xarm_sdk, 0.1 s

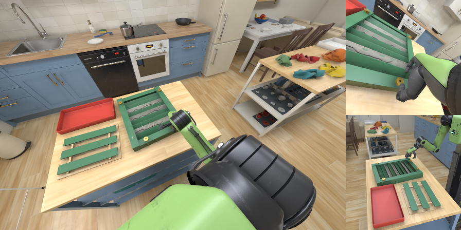R 419 -256 75, 0 -1 -100, 91 -42 1, 23, tips 16 20 106, 16 74 108, 6 43 75, -10 40 66. Base. Head -35 52. Camera 112 -43 650, 51 -35 -79, -57 -82 0
arm.set_servo_cartesian([419.5, -255.9, 75.3, 179.6, 0.2, 64.9])
arm.set_gripper_position(205)
arm.move_thumb(16.2, 20.3, 106.3)
arm.move_index(16.4, 73.6, 107.9)
arm.move_middle(6.5, 43.4, 74.5)
arm.move_ring(-9.9, 40.0, 65.7)
base.move(0.0, 0.0, 0.0)
head.move(-34.9, 51.9)

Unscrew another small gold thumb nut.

arm.set_servo_cartesian([419.4, -256.3, 77.0, 179.7, 0.1, 64.5])
arm.set_gripper_position(208)
arm.move_thumb(16.3, 20.3, 106.3)
arm.move_index(16.4, 73.5, 107.9)
arm.move_middle(6.5, 43.4, 74.7)
arm.move_ring(-10.0, 40.3, 65.2)
head.move(-34.8, 51.9)
